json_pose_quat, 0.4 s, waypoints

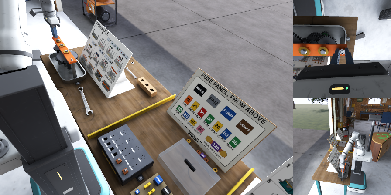R 581 -242 167, 0 1 -100, 99 13 0, 16. Base. Camera -583 -52 774, 52 -47 -71, -56 -82 13
{"arm": {"position": [0.581, -0.242, 0.167], "rotation": [0.003, -0.661, -0.750, -0.005], "gripper": 0.016}, "base": [0.000, 0.000, 0.000]}

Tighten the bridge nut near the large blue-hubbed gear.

{"arm": {"position": [0.580, -0.243, 0.166], "rotation": [0.004, -0.924, -0.382, -0.001], "gripper": 0.013}}
